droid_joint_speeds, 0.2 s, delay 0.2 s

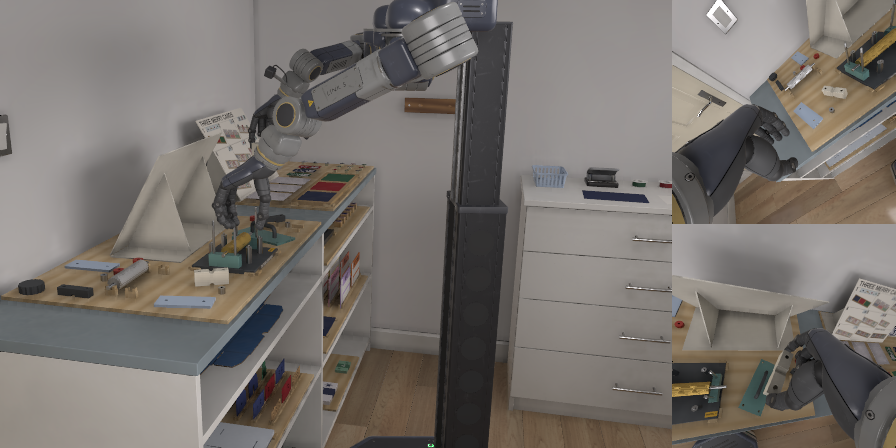R joints 79 91 -99 130 52 -72 104, 404 -268 271, 8 27 -96, 77 -63 -11, 48, tips 14 3 124, 16 89 125, 6 45 63, -10 43 56, -22 42 51. L joints 90 97 -117 120 68 -27 21, 386 301 212, 0 0 -100, -94 34 0, 37, tips 15 -21 124, 22 -73 125, 4 -73 125, -13 -73 121, -28 -75 110. Torso joints 738. Base. Camera 230 1576 569, -1 -96 -27, -100 1 1

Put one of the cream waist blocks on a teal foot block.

[0.00, 0.00, 0.00, -0.01, 0.00, 0.00, 0.00, 0.65, 0.002, 0.013, -0.005, -0.002, -0.006, 0.000, 0.000, 0.000, 0.000, 0.000, 0.000, 0.000, 0.000, 0.000, 0.000, -0.01, 0.00, 0.00, 0.00, 0.00, 0.00, 0.00, 0.61, 0.000, 0.000, 0.000, 0.000, 0.000, 0.000, 0.000, 0.000, 0.000, 0.000, 0.000, 0.000, 0.000, 0.000, 0.000, 0.000, 0.041, 0.074, -0.35]
